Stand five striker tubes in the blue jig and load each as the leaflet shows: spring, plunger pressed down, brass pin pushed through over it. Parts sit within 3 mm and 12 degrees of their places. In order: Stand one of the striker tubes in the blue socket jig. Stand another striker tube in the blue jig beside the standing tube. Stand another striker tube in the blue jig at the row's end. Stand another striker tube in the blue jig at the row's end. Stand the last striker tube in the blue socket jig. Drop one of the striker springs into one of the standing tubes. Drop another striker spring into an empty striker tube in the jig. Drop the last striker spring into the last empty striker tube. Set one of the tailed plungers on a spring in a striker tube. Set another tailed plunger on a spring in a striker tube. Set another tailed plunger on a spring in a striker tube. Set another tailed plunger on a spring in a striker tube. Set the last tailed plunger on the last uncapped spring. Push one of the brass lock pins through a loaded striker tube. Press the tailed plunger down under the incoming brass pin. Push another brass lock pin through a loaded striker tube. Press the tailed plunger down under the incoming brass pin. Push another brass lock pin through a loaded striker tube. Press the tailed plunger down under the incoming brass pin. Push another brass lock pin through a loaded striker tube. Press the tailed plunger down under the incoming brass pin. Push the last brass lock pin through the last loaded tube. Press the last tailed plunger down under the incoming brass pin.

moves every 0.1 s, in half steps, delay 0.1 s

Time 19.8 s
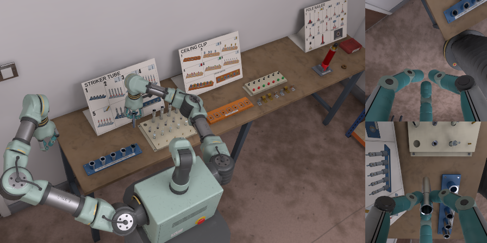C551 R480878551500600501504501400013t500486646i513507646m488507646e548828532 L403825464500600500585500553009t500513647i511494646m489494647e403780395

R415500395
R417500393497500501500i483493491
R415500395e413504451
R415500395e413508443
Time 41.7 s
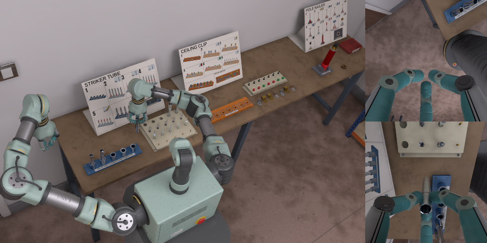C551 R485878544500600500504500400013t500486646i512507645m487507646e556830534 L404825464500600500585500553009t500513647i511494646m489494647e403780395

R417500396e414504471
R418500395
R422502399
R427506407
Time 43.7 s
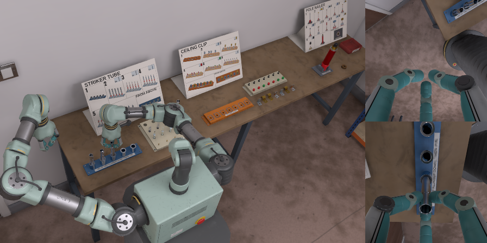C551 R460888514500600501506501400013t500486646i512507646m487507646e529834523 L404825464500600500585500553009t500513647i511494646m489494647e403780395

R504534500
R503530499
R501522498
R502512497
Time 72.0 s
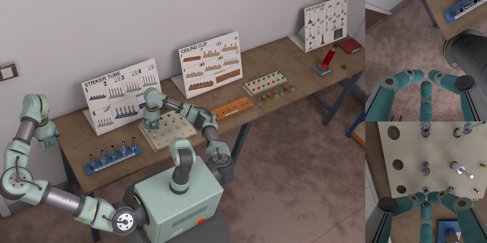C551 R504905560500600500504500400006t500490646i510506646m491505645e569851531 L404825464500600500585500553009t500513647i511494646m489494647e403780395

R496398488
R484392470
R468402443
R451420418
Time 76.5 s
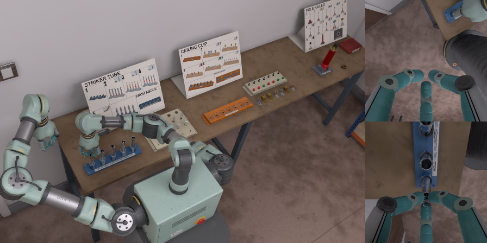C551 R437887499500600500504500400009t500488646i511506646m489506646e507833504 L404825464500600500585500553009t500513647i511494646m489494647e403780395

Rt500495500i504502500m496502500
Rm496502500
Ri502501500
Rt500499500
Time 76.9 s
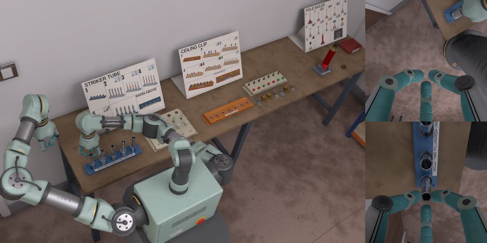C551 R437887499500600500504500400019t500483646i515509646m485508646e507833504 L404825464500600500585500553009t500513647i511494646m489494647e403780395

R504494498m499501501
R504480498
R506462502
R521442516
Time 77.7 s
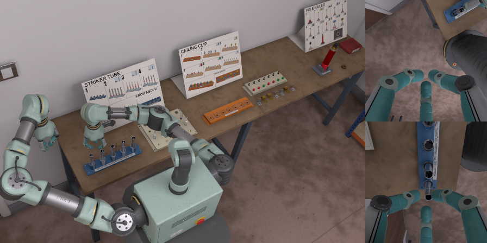C551 R444876506500600501503501400022t500482646i516509646m483510647e513826511 L403825464500600500585500553009t500513647i511494646m489494647e403780395

R602506585
R602506585
R601506582
R603506584
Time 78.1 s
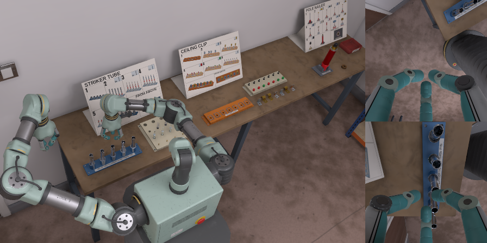C551 R462878521499600500504500400022t500482646i516509646m483510647e530829524 L404825464500600500585500553009t500513647i511494646m489494647e403780395

R603506584
R602510585
R602512585e586526525
R600518584
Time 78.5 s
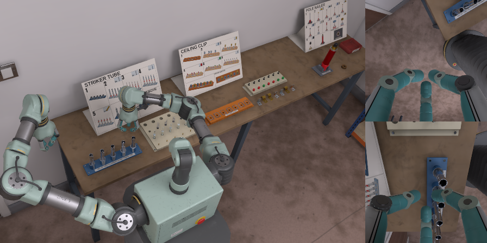C551 R479879537500600500504500400022t500482646i516509646m483510647e547831532 L404825464500600500585500553009t500513647i511494646m489494647e403780395

R600524584
R598528580
R598532580
R596538579
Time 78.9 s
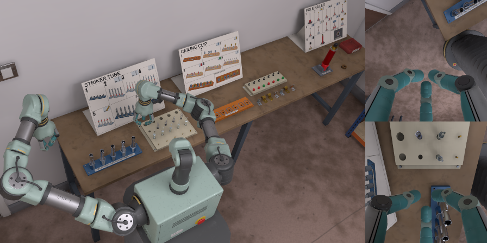C551 R497884552500600500504500400022t500482646i516509646m483510647e563836535 L404825464500600500585500553009t500513647i511494646m489494647e403780395

R591542576
R577552562
R557562544
R532568523
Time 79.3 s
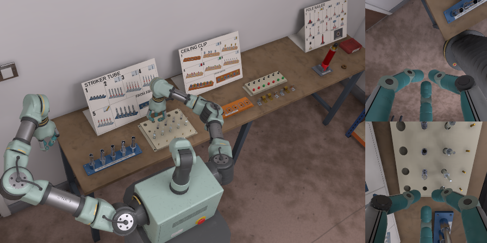C551 R512893565500600500504500400022t500482646i516509646m483510647e574842535 L404824464500600500585500553009t500513647i511494646m489494647e403780395

R515566510
R503556502
R501546498
R501528498
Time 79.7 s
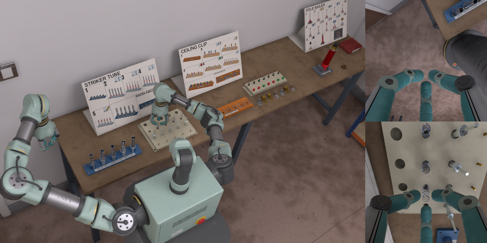C551 R514904567500600500504500400022t500482646i516509646m483510647e576849533 L404825464500600500585500553009t500513647i511494646m489494647e403780395

hold
R501500498
hold
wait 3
R499496497
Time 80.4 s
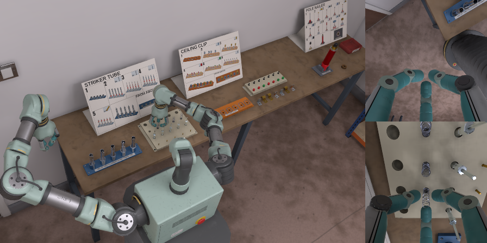C551 R514907567500600500504500400022t500482646i516509646m483510647e576851532 L404825464500600500585500553009t500513647i511494646m489494647e403780395

hold
hold
hold
Rt500503501i497498501m504498500
Rt500504501i496498501m505497500
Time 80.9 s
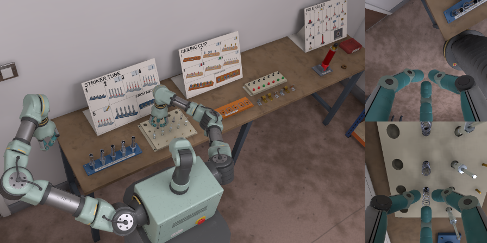C551 R514907567500600500504500400022t500482646i516509646m483510647e576851532 L404825464500600500585500553009t500513647i511494646m489494647e403780395

Rt500504500i496498500m505497500
Rt500506500i494497500m505497500
Rt500506500i494497500m505497500
Rt500505500i495497500m505497500
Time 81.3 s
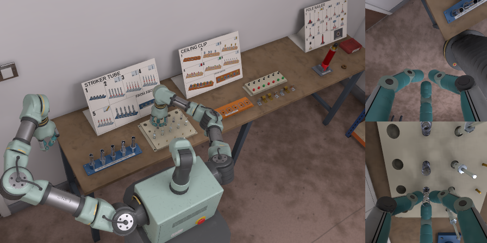C551 R514907567500600500504500400010t500487647i511507647m489507647e576851532 L404825464500600500585500553009t500513647i511494646m489494647e403780395

Rt500503498i495497497m505497497
Rt500507495i489493492m511494493
Rt500512492i484490488m516491488
Rt500513493i483490489m517491489
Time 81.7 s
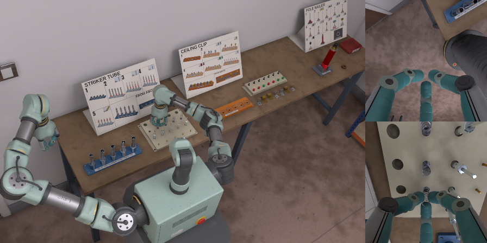C551 R514907567500600500504500400007t500488647i510506647m491505647e576851532 L404825464500600500585500553009t500513647i511494646m489494647e403780395

R504494498
R502478497m515491490
R501458498
R501430498
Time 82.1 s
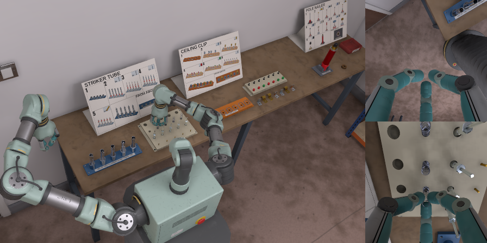C551 R514905567500600500503500400006t500489646i509505647m491505646e576851532 L404825464500600500585500553009t500513647i511494646m489494647e403780395

R499410494
R488398482
R472400463
R452416438e466454509
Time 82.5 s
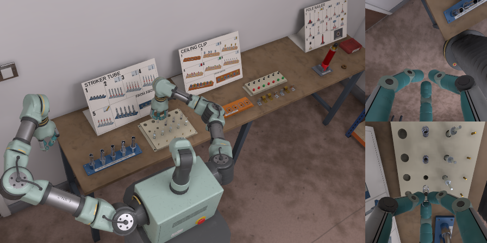C551 R513890565500600500503500400006t500489646i509505647m491505646e576842535 L404824464500600500585500553009t500513647i511494646m489494647e403780395

R435436417
R422454404
R417460401
R415466400
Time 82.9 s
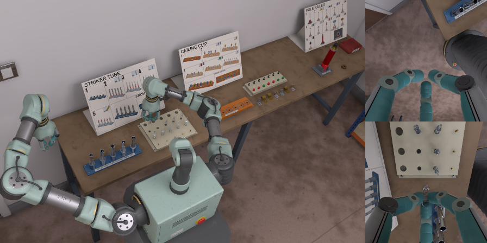C551 R501879551500600501504501400006t500489646i509505647m491505646e570834536 L404825464500600500585500553009t500513647i511494646m489494647e403780395

R414468401
R409478405
R403486411
R398494415e389498466
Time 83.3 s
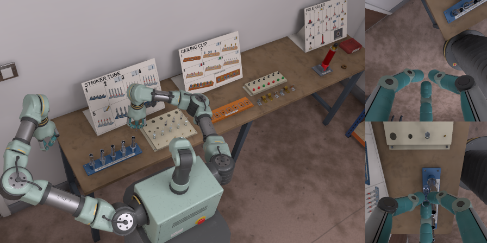C551 R485875534500600501504501400006t500489646i509505647m491505646e556828535 L404825464500600500585500553009t500513647i511494646m489494647e403780395

R394498417
R396498418
R397498419
R402498422
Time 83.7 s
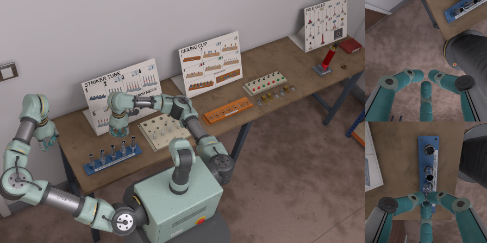C551 R465875519500600500504500400006t500489646i509505647m491505646e537827528 L403825464500600500585500553009t500513647i511494646m489494647e403780395

R411500431
R432506446
R456510464
R480510482
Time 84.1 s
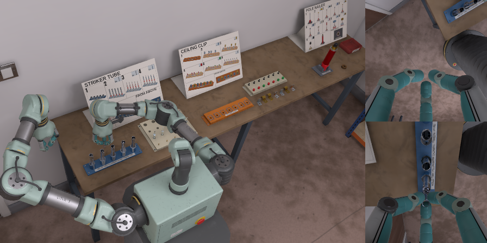C551 R450876508500600500504500400006t500489646i509505647m491505646e521826518 L403825464500600500585500553009t500513647i511494646m489494647e403780395

hold
hold
R504496498i484489489
hold
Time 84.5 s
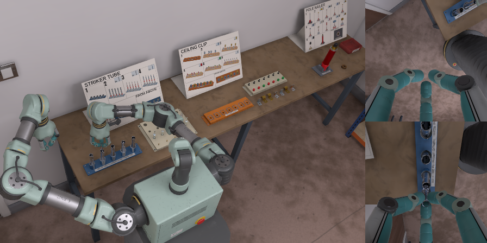C551 R448877507500600500504500400006t500489646i509505647m491505646e518827515 L404825464500600500585500553009t500513647i511494646m489494647e403780395

hold
R504498498
R504500498
R504504498
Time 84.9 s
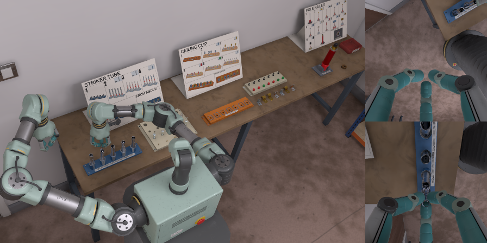C551 R448877506500600500504500400006t500489646i509505647m491505646e518827515 L403825464500600500585500553009t500513647i511494646m489494647e403780395

R503506499
R503506499
R503508499
R504514498
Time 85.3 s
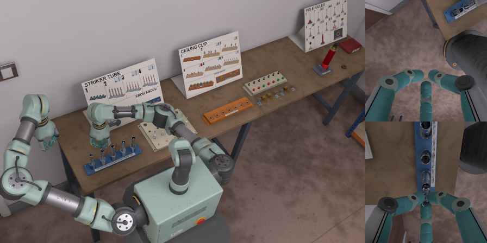C551 R448878506500600500503500400006t500489646i509505647m491505646e518828515 L404825464500600500585500553009t500513647i511494646m489494647e403780395

R504522498
R503530499
R503534499
R503530499
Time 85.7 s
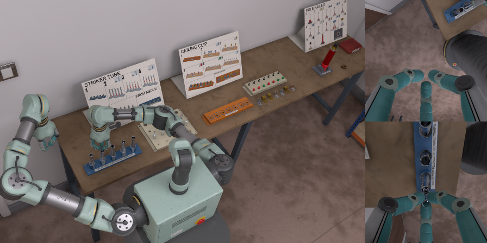C551 R448883506500600500504500400006t500489646i509505647m491505646e518831515 L404825464500600500585500553009t500513647i511494646m489494647e403780395

R504524498
hold
hold
hold
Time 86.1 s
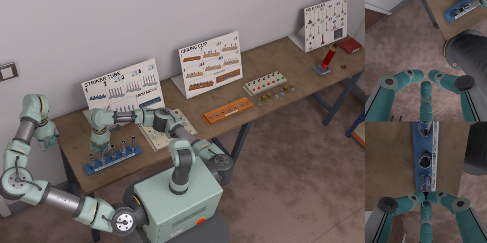C551 R448887506500600500504500400006t500489646i509505647m491505646e518834514 L403825464500600500585500553009t500513647i511494646m489494647e403780395

hold
hold
R504498500
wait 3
Rt500510495i488492492m511494493
Rt500503499i496497498m504498498
Rt500499500i501500500m499500500
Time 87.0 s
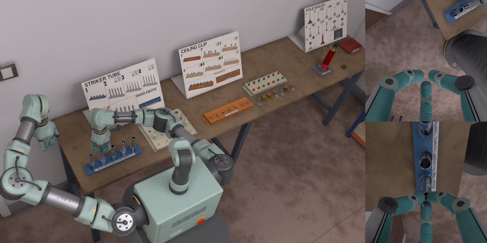C551 R448887506500600500504500400006t500489646i510505647m491505646e519834515 L404825464500600500585500553009t500513647i511494646m489494647e403780395

Rt500498500i502501500m498501500
Rt500497500i503501500m497501500
Rt500496500i503502500m497502500
Rt500495500i505503500m495503500
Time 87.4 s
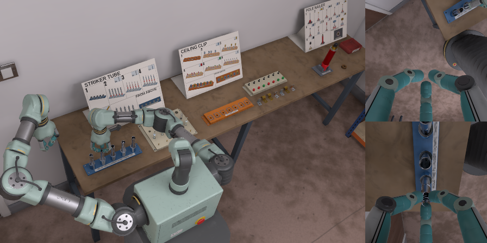C551 R448887506500600500504500400012t500485647i512506647m488506646e519834515 L404825464500600500585500553009t500513647i511494646m489494647e403780395

hold
hold
hold
R504494498
R504480498
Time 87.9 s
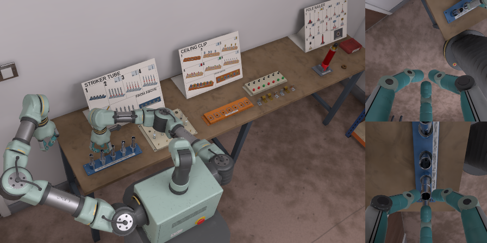C551 R448887506500600500504500400022t500481647i517509647m484509646e519834515 L404825464500600500585500553009t500513647i511494646m489494647e403780395

R506460502e497484501
R521442516
R540434531
R565452554
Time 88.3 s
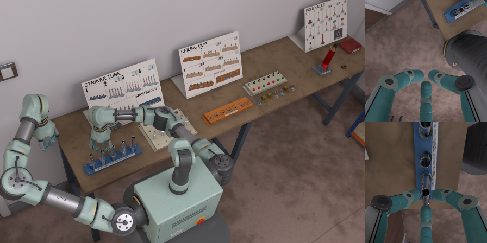C551 R449882507500600500504500400022t500481647i517509647m484509647e519831516 L403825464500600500585500553009t500513647i511494646m489494647e403780395

R585478572
R597500582
R600508584
R601510582
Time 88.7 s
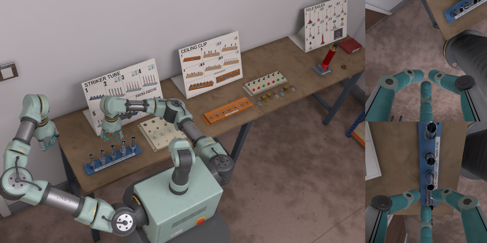C551 R462877518500600500503500400022t500481647i517509647m484509647e532828525 L404825464500600500585500553009t500513647i511494646m489494647e403780395

R601510582
R599510583e587524528
R599512583
R599516583
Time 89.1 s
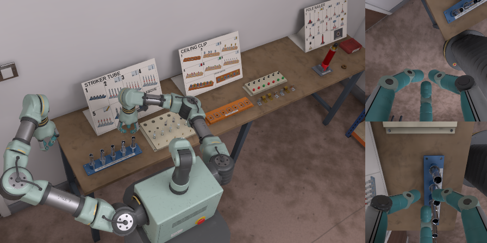C551 R479879534499600500504500400022t500481647i517509647m484509647e550831532 L404825464500600500585500553009t500513647i511494646m489494647e403780395

R600520584
R599524583
R599526583
R598526580
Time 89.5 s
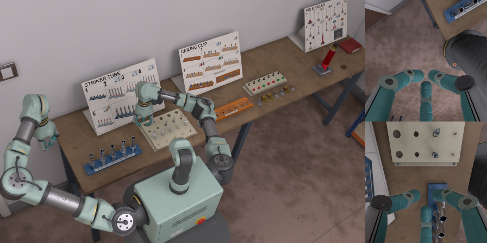C551 R497883549500600500504500400022t500481647i517509647m484509647e565835535 L404825464500600500585500553009t500513647i511494646m489494647e403780395

R598526580e560532496
R596528579
R593534577
R576546563
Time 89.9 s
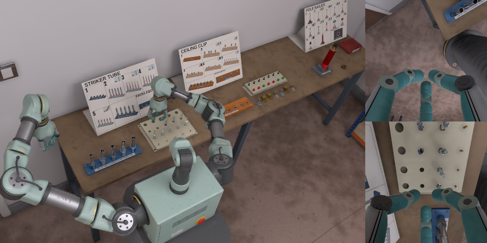C551 R514888564500600500504500400022t500481647i517509647m484509647e578840535 L404824464500600500585500553009t500513647i511494646m489494647e403780395

R554558545
R531564522
R515562510
R504556500
